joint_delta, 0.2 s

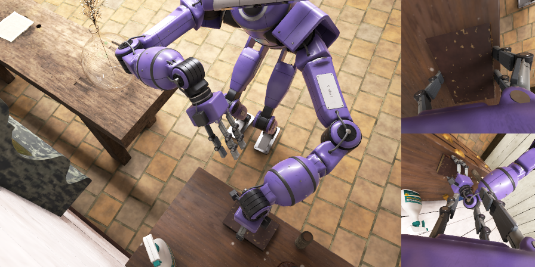R joints 119 44 -46 101 82 -73 67, 605 186 316, 28 67 -69, -38 73 57, 44. L joints 94 70 -52 76 -98 91 -66, 697 319 17, 0 0 -100, -100 5 0, 109. Torso joints 297. Camera 952 400 1210, -34 -31 -89, -54 84 -8

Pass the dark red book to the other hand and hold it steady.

R497501500504495504501500 L508507507504511513510486
